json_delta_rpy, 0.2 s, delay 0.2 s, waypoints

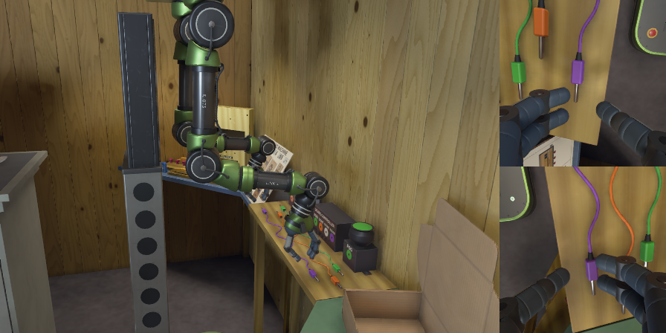R 366 -267 885, 21 0 -98, 98 0 21, 26, tips 0 -22 145, 12 21 147, -12 21 147. L 362 259 888, 21 0 -98, -98 0 -21, 26, tips 0 22 145, 12 -21 146, -12 -21 146. Base. Camera -97 -1351 1516, 24 93 -28, 97 -25 1

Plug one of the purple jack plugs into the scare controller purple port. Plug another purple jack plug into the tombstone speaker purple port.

{"right": {"position": {"x": -0.6, "y": 1.0, "z": 0.5}, "rotation": {"roll": -0.1, "pitch": -0.2, "yaw": 0.0}, "grip": 0.21, "thumb": {"thumb_x": 0.0, "thumb_y": -0.3, "thumb_z": 0.1}, "index": {"index_x": 0.0, "index_y": 0.5, "index_z": -0.3}, "middle": {"middle_x": 0.0, "middle_y": 0.5, "middle_z": -0.3}}, "left": {"position": {"x": -0.7, "y": 0.9, "z": -0.1}, "rotation": {"roll": -0.2, "pitch": -0.1, "yaw": 0.0}, "thumb": {"thumb_x": 0.0, "thumb_y": 0.3, "thumb_z": 0.1}, "index": {"index_x": 0.0, "index_y": 0.1, "index_z": -0.1}, "middle": {"middle_x": 0.0, "middle_y": 0.1, "middle_z": -0.1}}, "base": {"forward": 19.3, "left": -37.5, "turn_left": 0.4}}
